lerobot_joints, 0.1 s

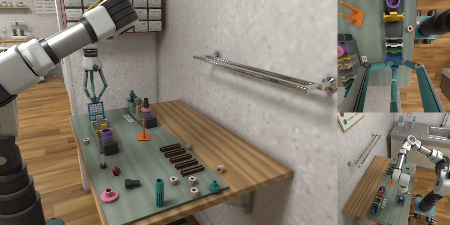R joints 123 3 -105 99 -65 72 120, 374 169 945, 0 5 -100, -86 52 2, 2, tips 0 -5 199, 5 3 198, -9 6 200. Torso joints 269. Base. Camera 185 -972 1332, 41 83 -38, 90 -44 0
{"j1.pos": 122.6, "j2.pos": 2.7, "j3.pos": -104.7, "j4.pos": 98.8, "j5.pos": -65.2, "j6.pos": 71.6, "j7.pos": 120.4, "grip.pos": 1, "thumb_x.pos": 0.0, "thumb_y.pos": -5.4, "thumb_z.pos": 198.8, "index_x.pos": 4.7, "index_y.pos": 2.6, "index_z.pos": 198.5, "middle_x.pos": -9.2, "middle_y.pos": 6.5, "middle_z.pos": 199.9, "t1.pos": 269.0, "forward.pos": 0.0, "left.pos": 0.0, "turn_left.pos": 0.0}

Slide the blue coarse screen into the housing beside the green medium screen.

{"j1.pos": 121.4, "j2.pos": 2.7, "j3.pos": -105.8, "j4.pos": 99.6, "j5.pos": -66.7, "j6.pos": 69.7, "j7.pos": 121.4, "grip.pos": 0, "thumb_x.pos": 0.0, "thumb_y.pos": 3.0, "thumb_z.pos": 195.9, "index_x.pos": -7.3, "index_y.pos": 1.4, "index_z.pos": 194.4, "middle_x.pos": 5.9, "middle_y.pos": -4.4, "middle_z.pos": 192.9, "t1.pos": 269.0, "forward.pos": -0.1, "left.pos": 0.1, "turn_left.pos": 0.0}
